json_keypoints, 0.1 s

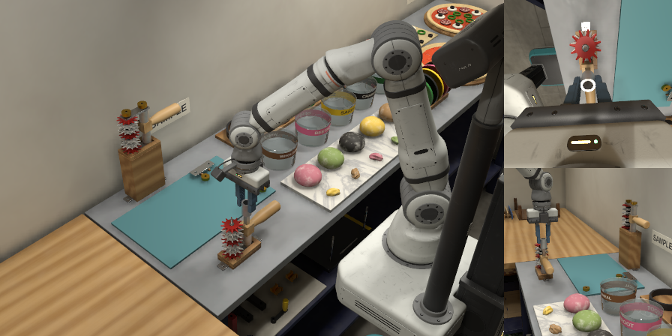R 402 260 155, -1 0 -100, 100 2 -1, 25. Base. Camera -379 1094 1190, 53 -58 -63, -74 -68 0
{"arm": {"points": [402.9, 259.5, 274.6, 379.5, 259.2, 154.8, 424.6, 260.1, 154.4]}, "base": [0.0, 0.0, 0.000]}

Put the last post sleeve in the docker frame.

{"arm": {"points": [402.2, 258.9, 265.4, 381.6, 258.7, 145.6, 421.1, 259.4, 145.3]}, "base": [0.1, 0.0, 0.000]}
